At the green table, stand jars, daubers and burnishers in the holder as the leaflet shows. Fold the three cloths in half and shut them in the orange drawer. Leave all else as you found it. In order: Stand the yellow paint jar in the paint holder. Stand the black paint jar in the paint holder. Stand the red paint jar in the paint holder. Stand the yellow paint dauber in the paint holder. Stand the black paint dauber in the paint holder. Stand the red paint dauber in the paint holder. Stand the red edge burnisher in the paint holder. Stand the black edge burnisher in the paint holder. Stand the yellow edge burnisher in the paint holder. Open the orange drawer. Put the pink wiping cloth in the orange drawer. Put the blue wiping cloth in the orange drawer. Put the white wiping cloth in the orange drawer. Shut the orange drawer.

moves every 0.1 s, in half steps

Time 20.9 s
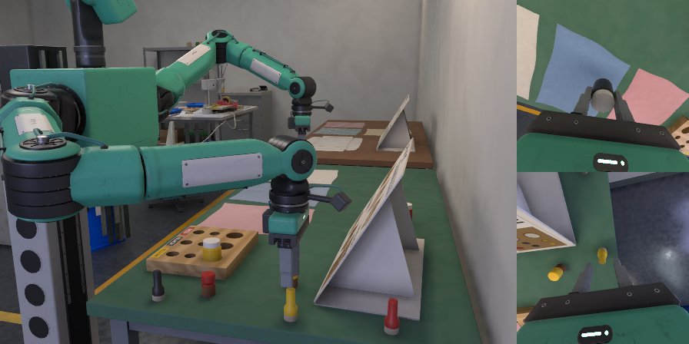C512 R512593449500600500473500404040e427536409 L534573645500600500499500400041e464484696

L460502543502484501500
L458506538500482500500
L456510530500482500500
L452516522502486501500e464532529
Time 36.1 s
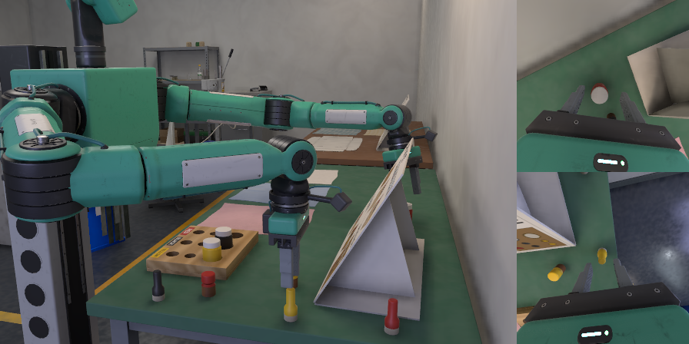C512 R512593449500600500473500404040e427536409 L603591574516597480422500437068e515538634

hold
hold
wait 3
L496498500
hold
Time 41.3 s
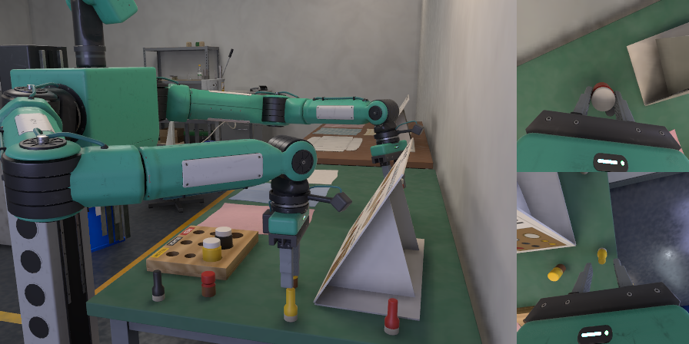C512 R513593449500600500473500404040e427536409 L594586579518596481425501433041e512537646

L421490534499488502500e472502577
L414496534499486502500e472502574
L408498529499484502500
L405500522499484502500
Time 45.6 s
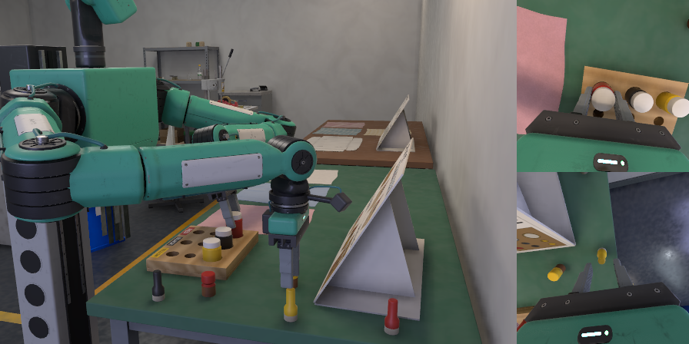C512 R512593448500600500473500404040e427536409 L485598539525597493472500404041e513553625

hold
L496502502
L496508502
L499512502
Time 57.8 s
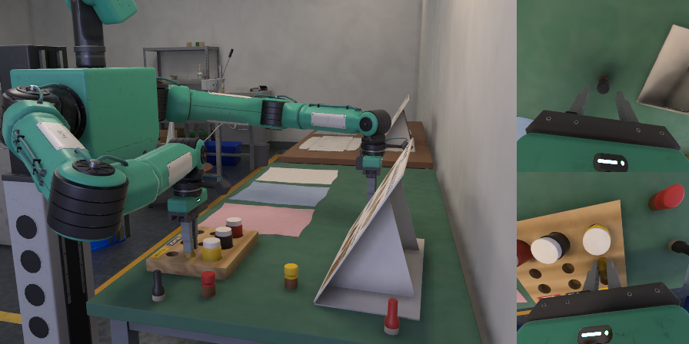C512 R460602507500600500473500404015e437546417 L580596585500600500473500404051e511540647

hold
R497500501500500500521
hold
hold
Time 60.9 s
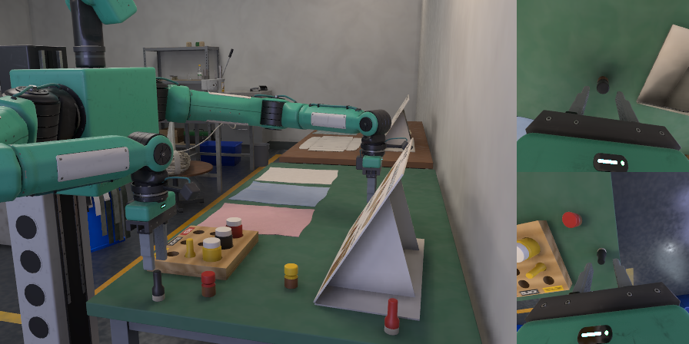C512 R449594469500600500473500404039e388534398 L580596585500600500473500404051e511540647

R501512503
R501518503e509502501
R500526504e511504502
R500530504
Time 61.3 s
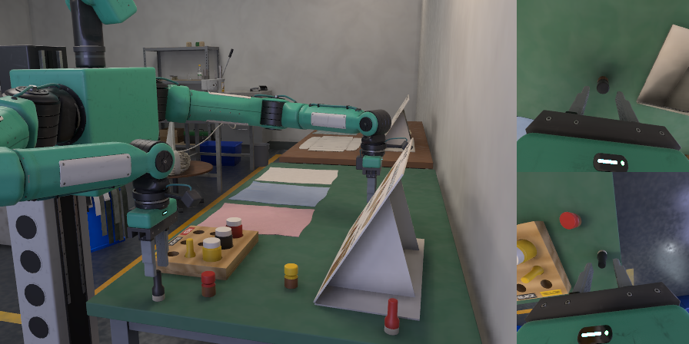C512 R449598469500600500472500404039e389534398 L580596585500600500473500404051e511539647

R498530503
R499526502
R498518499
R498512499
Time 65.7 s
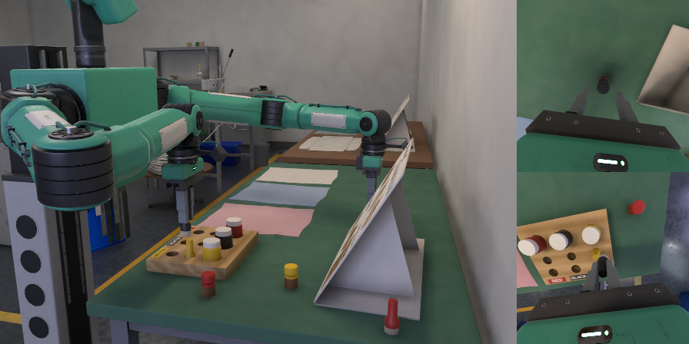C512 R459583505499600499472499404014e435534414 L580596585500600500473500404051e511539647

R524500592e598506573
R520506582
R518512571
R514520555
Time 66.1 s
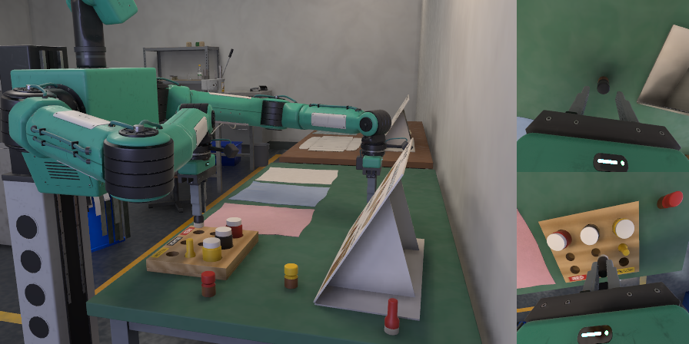C512 R464585520499600499473499404014e454536429 L580596585500600500473500404051e511540647

R508530537
R503536518
R499538506
R497532501
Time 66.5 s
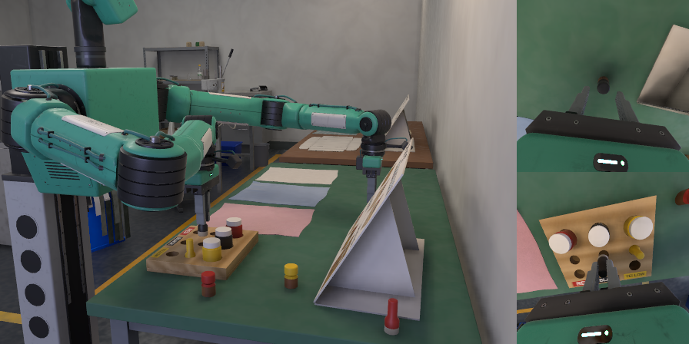C512 R465593526500600499472499404014e457540434 L580596585500600500473500404051e511540647

R498524499
R498514499
R498508499
hold
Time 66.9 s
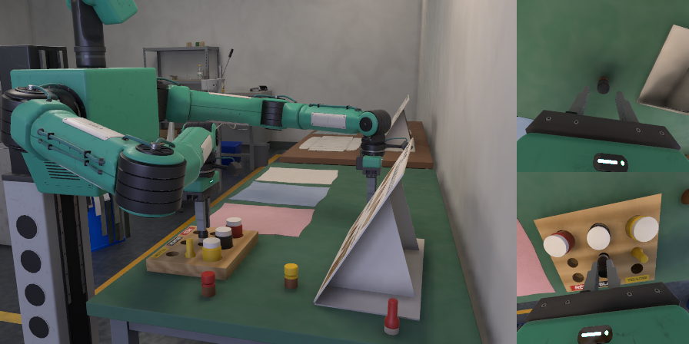C512 R465596526500600499473499404014e456543433 L580596585500600500473500404051e511540647

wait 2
R497500498
R495502497
R495506497
R497506498
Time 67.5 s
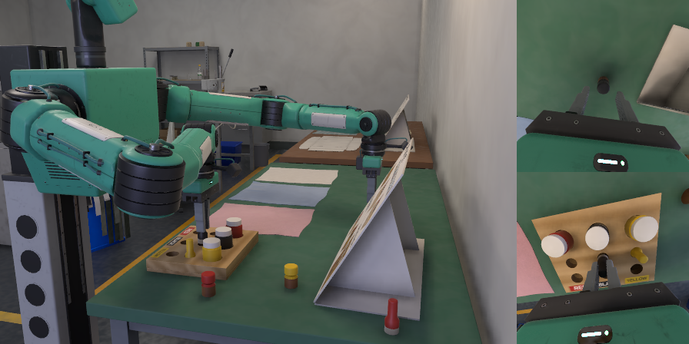C512 R465597525500600499473499404014e456543433 L580596585500600500473500404051e511540647

R498506499
R500504500
R497504501
R497504501
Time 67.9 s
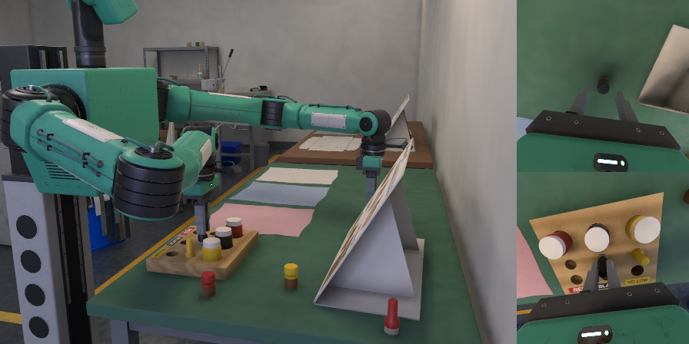C512 R465598525500600499473499404014e456544433 L580596585500600500473500404051e511540647

hold
R498500499
hold
hold
R498504499
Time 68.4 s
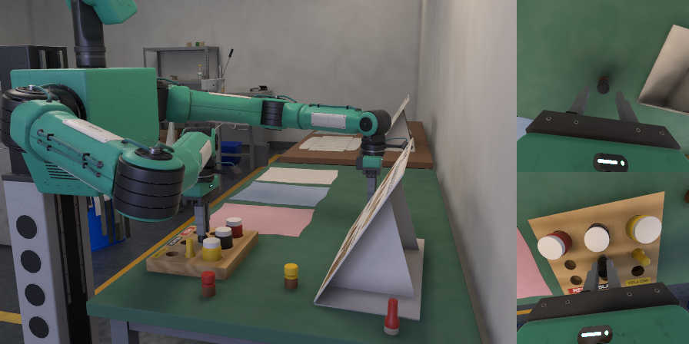C512 R465599525500600499473499404014e456544433 L580596585500600500473500404051e511540647

R498510499
R498512499
R497512501
R497510501
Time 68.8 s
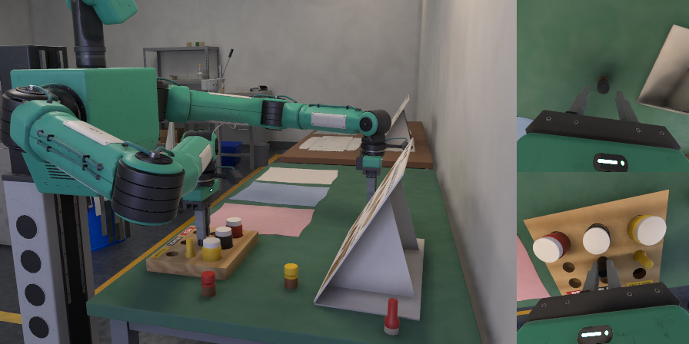C512 R465601525500600499473499404014e455546433 L580596585500600500473500404051e511540647

R497508501
R498504499
R498502499
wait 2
R498502499500500500521
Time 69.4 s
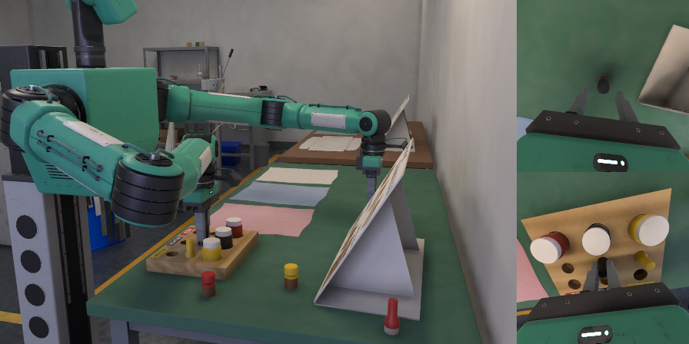C512 R465602525500600500473500404014e455547433 L580596585500600500473500404051e511540647

hold
hold
hold
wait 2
R498490499
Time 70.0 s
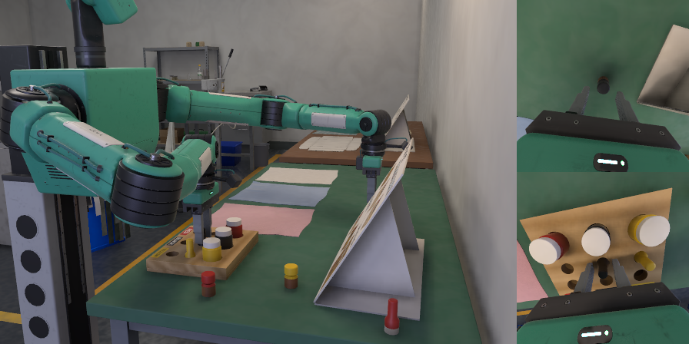C512 R465603525500600500473499404035e455547433 L580596585500600500473500404051e511540647

R497480501
R497468501
R498458499
R500450493503502499500
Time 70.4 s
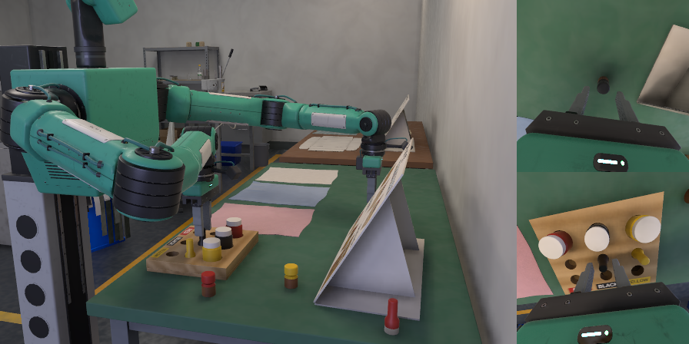C512 R465598525500600500473499404035e456544433 L580596585500600500473500404051e511540647

R501446487503506499504
R504454474502512504500
R512462461504520505500
R516476447508528507500
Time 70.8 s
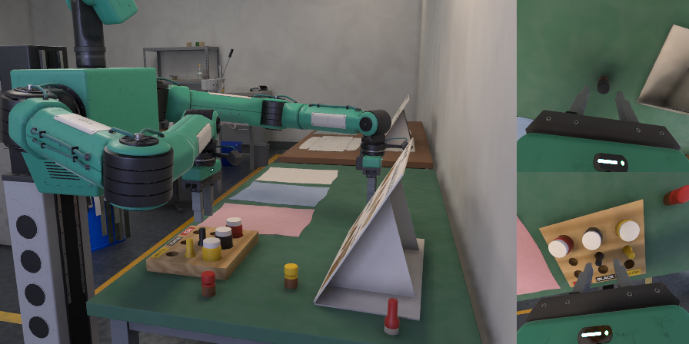C512 R466587520498600502464501407039e452538427 L580596585500600500473500404051e511540647

R518484436508532510500
R519488430508534510500
R522488429508534510500
R521488431508534510500e435490454
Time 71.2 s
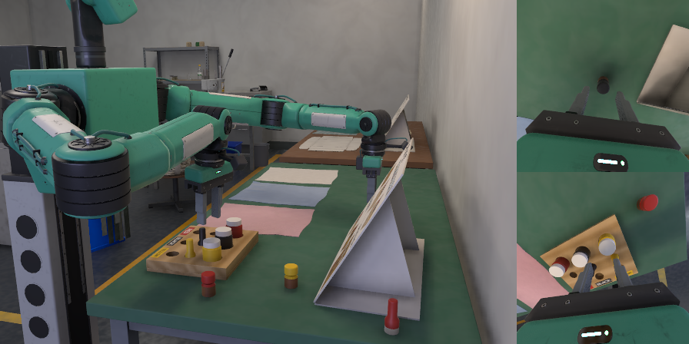C512 R471584506493599509443504418039e438538416 L580596585500600500473500404051e511540647

R522486432506534509505
R522486432506534509500
R522488432508534510500
R521488431508534510500
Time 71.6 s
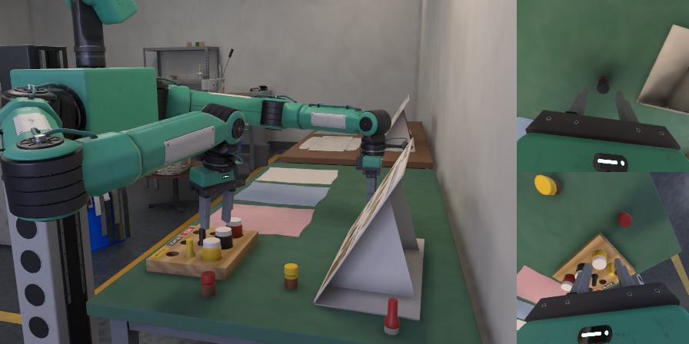C512 R476582492489598517424503435044e426536408 L580596585500600500473500404051e511540647

R522486432508534507500
R523488435508534507500
R527492437509534508503
R533494438510536506500
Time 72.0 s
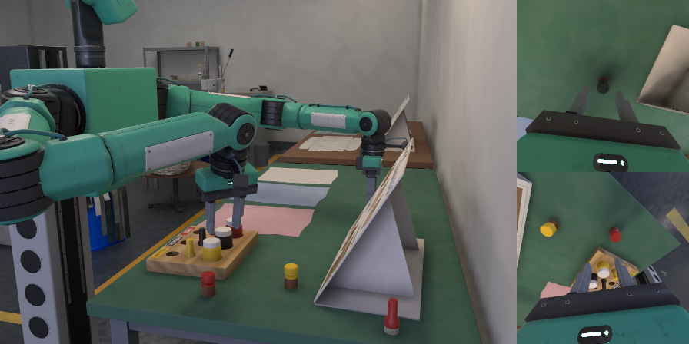C512 R482580478489596527410501456047e416535404 L580596585500600500473500404051e511540647

R535498442511536502496
R539500444512534500500
R541502448512532500500
R544502447512534500506
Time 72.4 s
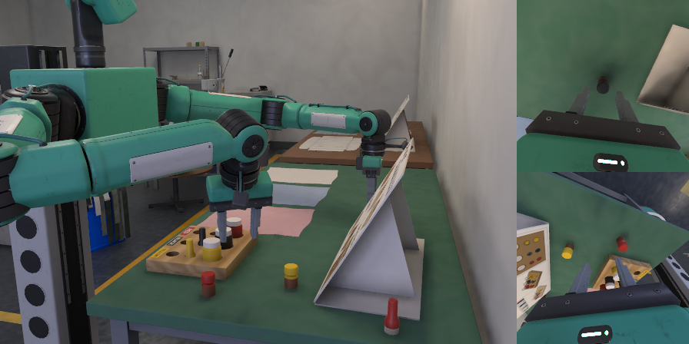C512 R490580466495593537402503480047e410536402 L579596585500600500473500404051e511540647

R543502449513534498500e486502496
R544502447513534498500e486500496
R542500446513536498500
R542502446512536500500
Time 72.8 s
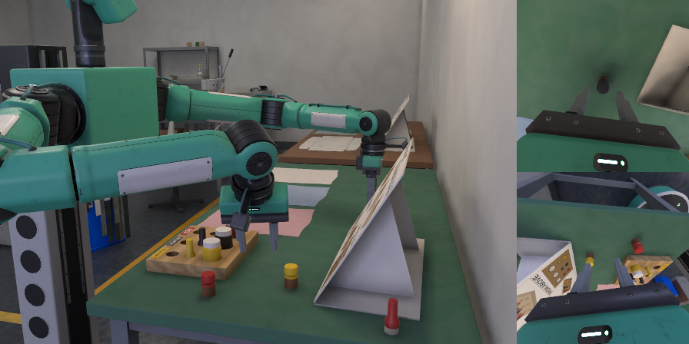C512 R500581454506589546400503506043e407536402 L580596585500600500473500404051e511539647

R544502447513534498500
R545502448513534498500
R543502449512532500500
R547502453510530499500
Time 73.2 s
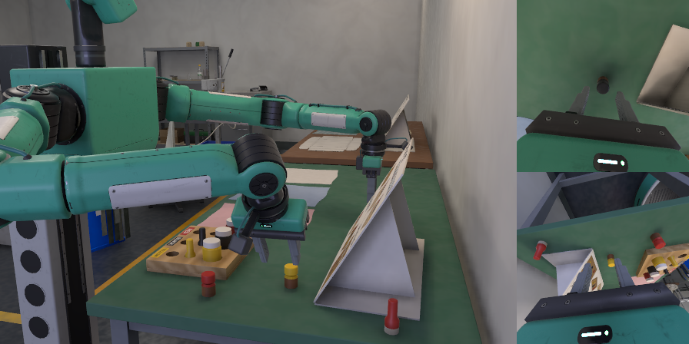C512 R509582443517584551405501530043e407538402 L580596585500600500473500404051e511539647

R554504458508524498500
R560508466505518499500
R565510474503510499500
R571510482
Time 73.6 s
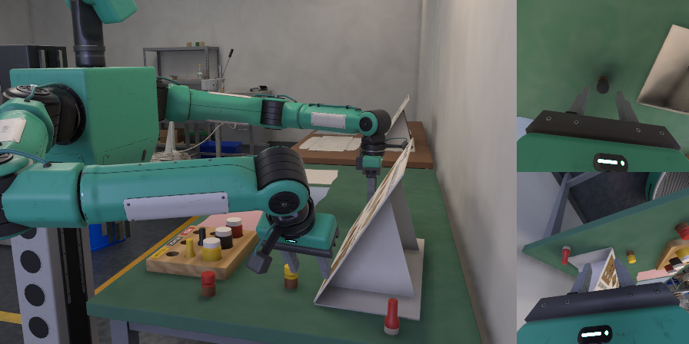C512 R522583435525582552410500543043e415540405 L580596585500600500473500404051e511539647

R574510486
R575512487
R574512489498502499500
R572512490
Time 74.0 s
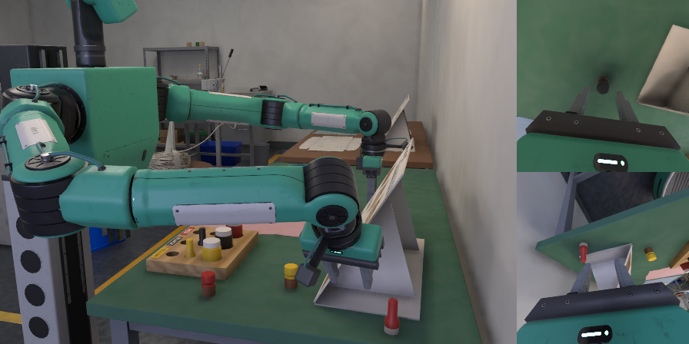C512 R538586432525581552410500543043e431542412 L580596585500600500473500404051e511539647

R566514491
R555518498
R542518504
R525518508
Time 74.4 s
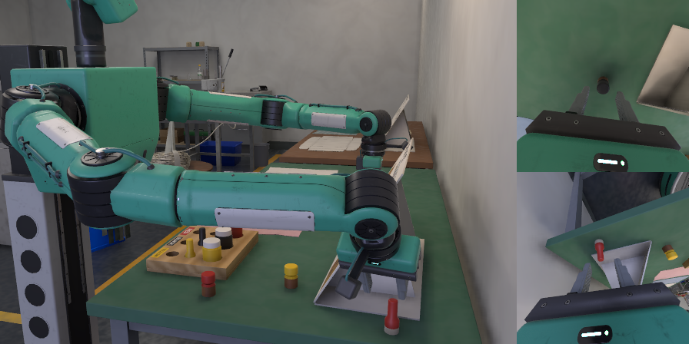C512 R551590431525582552410500544043e445542422 L580596585500600500473500404051e511539648

R514518511
R506514509
R503508507
hold
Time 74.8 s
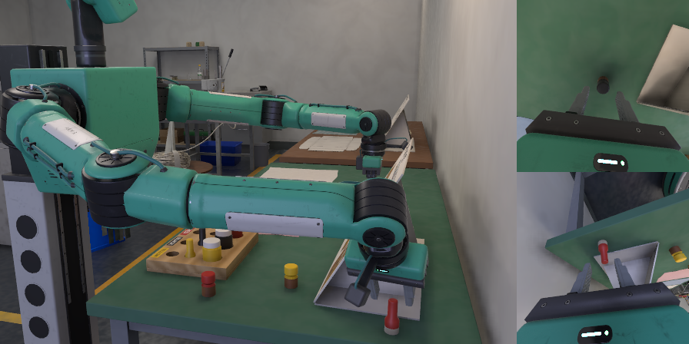C512 R553594432525582552410500544043e448543425 L580596585500600500473500404051e511539648

R498500503
hold
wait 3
R496496502
hold
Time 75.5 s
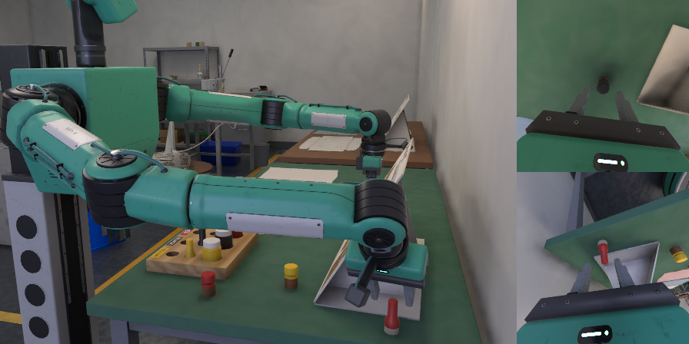C512 R553594433525582552410500544043e448544425 L580596585500600500473500404051e511539648

R496496502
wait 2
R498500503
R499502506
R499508509
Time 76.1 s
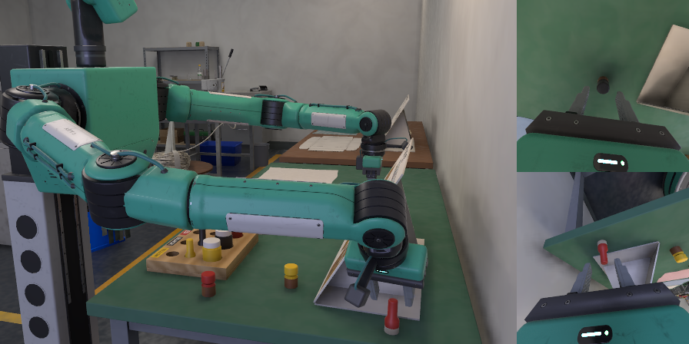C512 R553594433525582552410500544043e447544425 L580596585500600500473500404051e511539648

R500510512
R502516515
R504518516
R504522516
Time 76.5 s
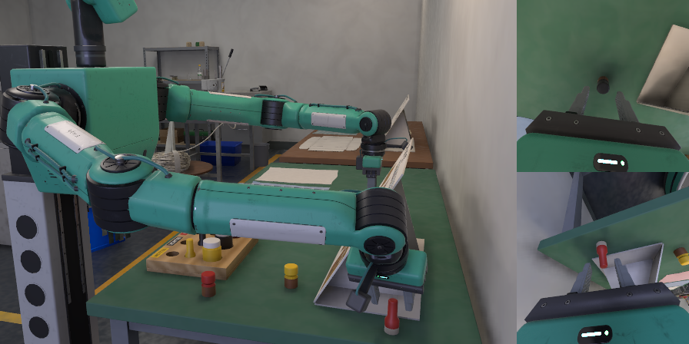C512 R555598436525582552410500544043e448545426 L580596585500600500473500404051e511539648

R502522515
R502518515
R503514514
R501510510
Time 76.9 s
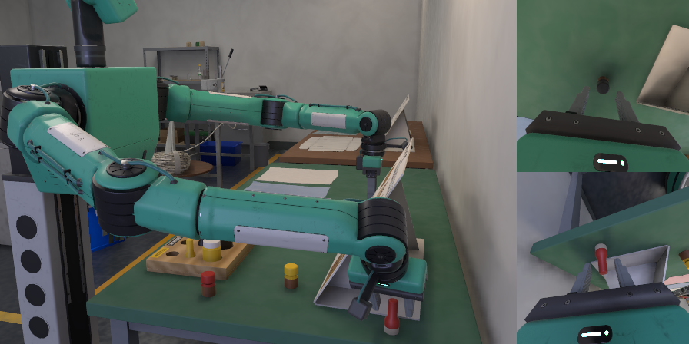C512 R556602439525582552410500544043e449548428 L580596585500600500473500404051e511539648

R499508506
hold
hold
hold
R497496501500500500496
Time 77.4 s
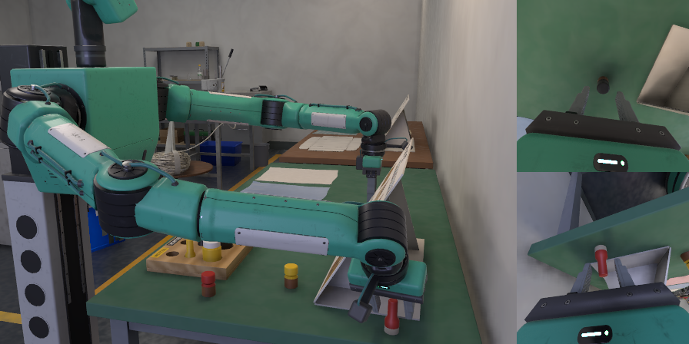C512 R556603439525582552410500544043e450548428 L580596585500600500473500404051e511539648

hold
R499498502500498500496
R499498502500500500496
R496498502500500500496
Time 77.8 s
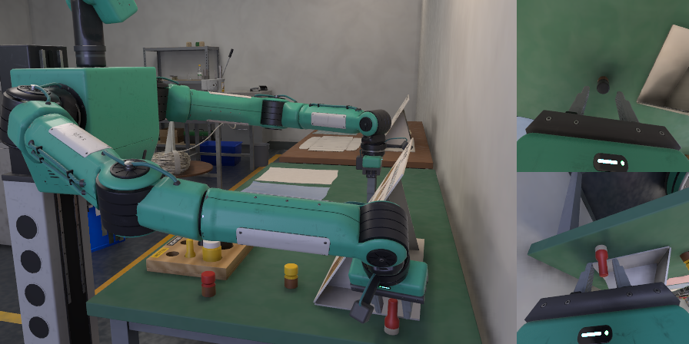C512 R556603439525582552410500543035e450548429 L580596585500600500473500404051e511539648

R496498502500500500496
R497498501500500500496
R497496501500500500496
R497496501500500500496
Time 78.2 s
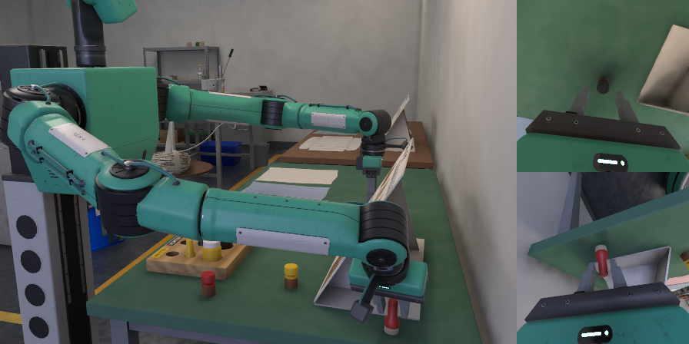C512 R556603439525582552410500543027e450548428 L580596585500600500473500404051e511539648

R497498501500500500496
R496498502500500500496
R496498502500500500496
R497498501500500500496
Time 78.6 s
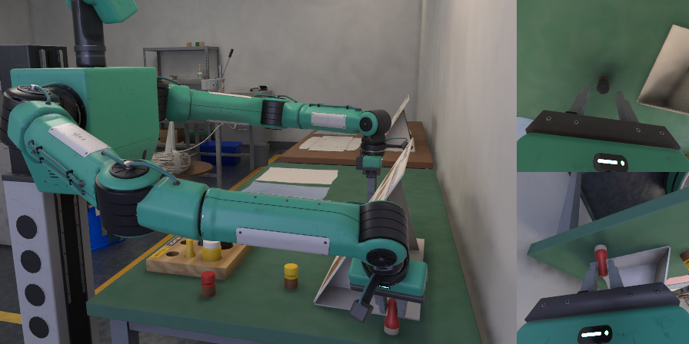C512 R556603439525582552410500543019e450548428 L580596585500600500473500404051e511539648

R497498501500500500496
R498496503500500500496
R496496502500500500496
R497498501
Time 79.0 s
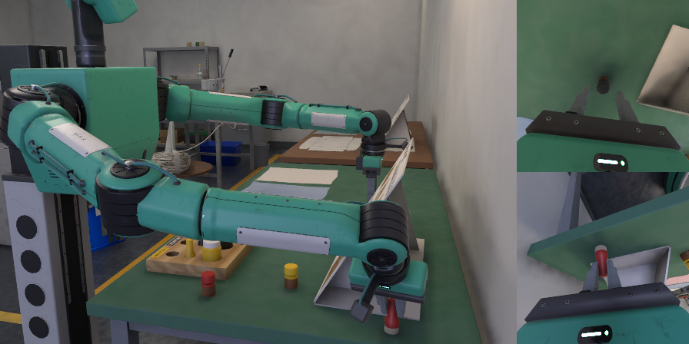C512 R556603439525582552410499543015e450548429 L580596585500600500473500404051e511539648

R497498501498500499496
R497498501498500499505
R497496501500500500500
hold
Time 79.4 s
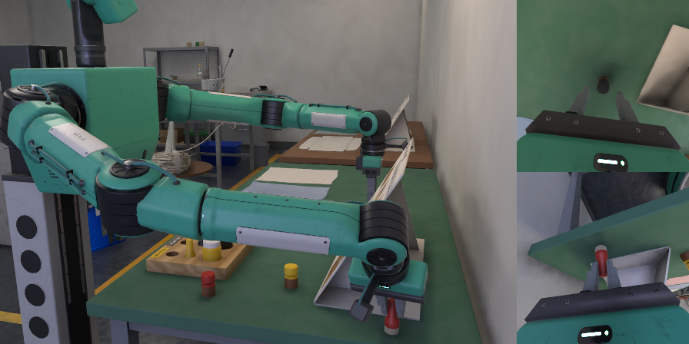C512 R556603439525582552410500543015e450548428 L580596585500600500473500404051e511539648

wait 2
R497494501
R496490500
R495484497
R492476493
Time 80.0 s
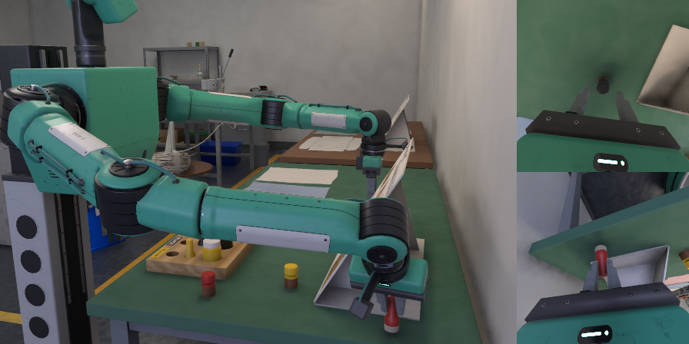C512 R556602439525582552410500543014e450547428 L580596585500600500473500404051e511539648

R487466490
R480460486
R475454483e480478479
R467452480e474474473
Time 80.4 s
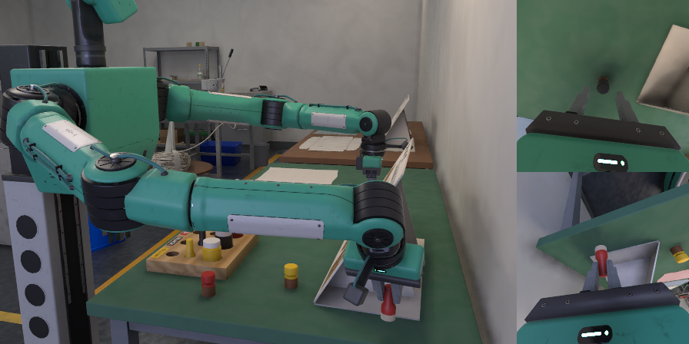C512 R553594436525582551410500544014e446544423 L580596585500600500473500404051e511539648

R460454485501498498500e467482469
R450458491501494498500
R438466502500488500500
R428472515500482500500
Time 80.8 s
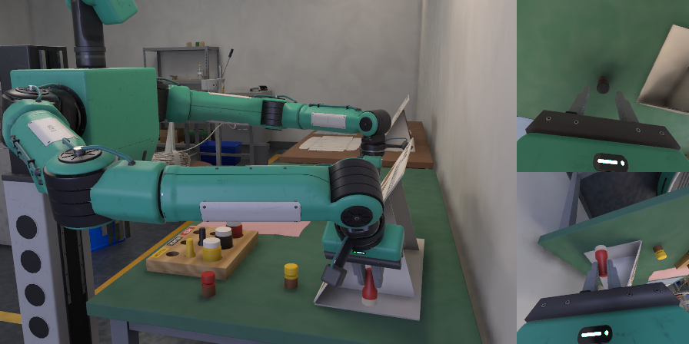C512 R544587433524582552409501541014e436540415 L580596585500600500473500404051e511540648

R417480525500478500500
R411484531502476501500
R409488534502476501500
R410488537501474503500
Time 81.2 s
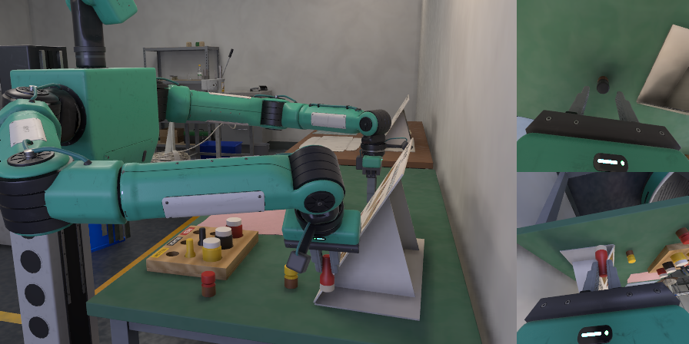C512 R528583438516582555404501527014e423540408 L580596585500600500473500404051e511540648

R416488543499472502500
R423490550500470500500
R435494561502468501500
R446496570502466501500
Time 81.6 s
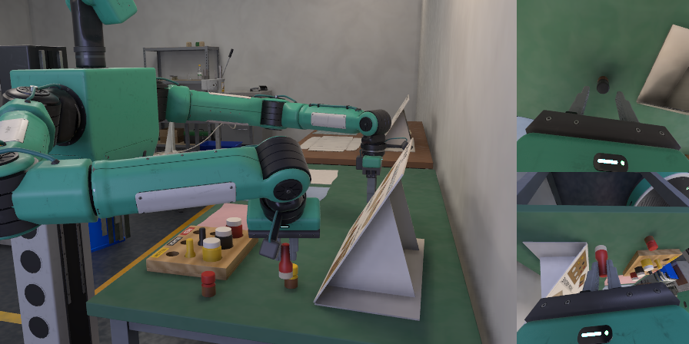C512 R510581447505582557400501507014e415540404 L580596585500600500473500404051e511540647

R456498581500466500500e517500506
R460498586500464500500
R463496585500464500500
R461498584501464503500
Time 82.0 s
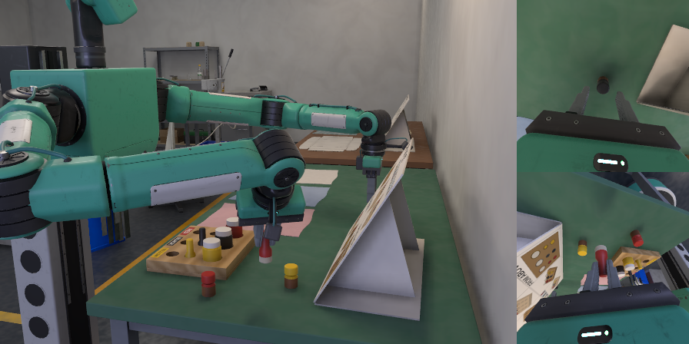C512 R500581466489582556402501479014e418540406 L580596585500600500473500404051e511540647

R461500584501464503500
R461498584500462500500
R463498585500462500500
R461498584500464500500
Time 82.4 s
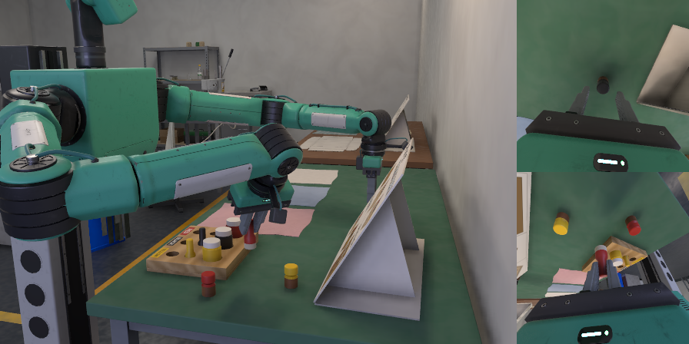C512 R492581483473582550412500453014e426542409 L580596585500600500473500404051e511540647

R462498582500464500500e551504528
R462498582500464500500e553504532
R464498583500464500500e557506537
R465500582500466500500
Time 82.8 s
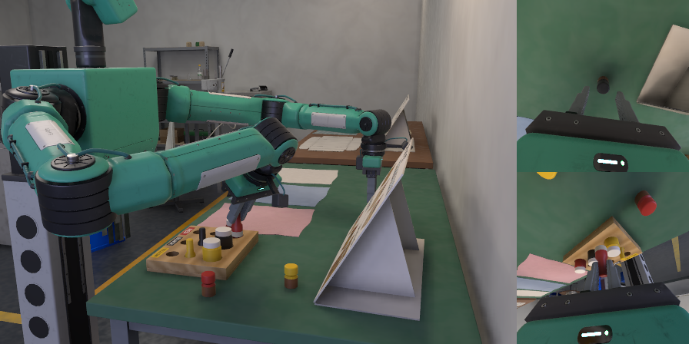C512 R485581501461582542427500432014e436543416 L580596585500600500473500404051e511540647

R463500581500466500500
R465498582502468501500
R467500583502468501500
R468500584500470500500
